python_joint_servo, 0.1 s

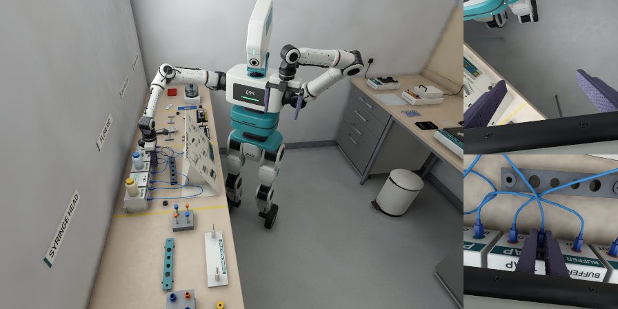R joints -66 140 31 75 123 -57 71, 535 -388 47, 1 -1 -100, 83 56 0, 13. L joints -12 138 52 108 -35 98 -129, 307 213 409, 0 0 -100, 0 100 0, 128. Torso joints 402. Base. Camera 1316 442 985, -70 -33 -63, -43 90 2
right.servo_j([-1.148, 2.437, 0.539, 1.311, 2.150, -0.988, 1.241])
right.gripper.move(0.013)
left.servo_j([-0.209, 2.413, 0.913, 1.892, -0.603, 1.709, -2.249])
left.gripper.move(0.128)
torso.move(0.402)
base.move(0.000, 0.000, 0.000)

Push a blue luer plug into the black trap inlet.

right.servo_j([-1.149, 2.433, 0.544, 1.308, 2.159, -0.999, 1.232])
right.gripper.move(0.026)
left.servo_j([-0.207, 2.412, 0.913, 1.894, -0.604, 1.709, -2.249])
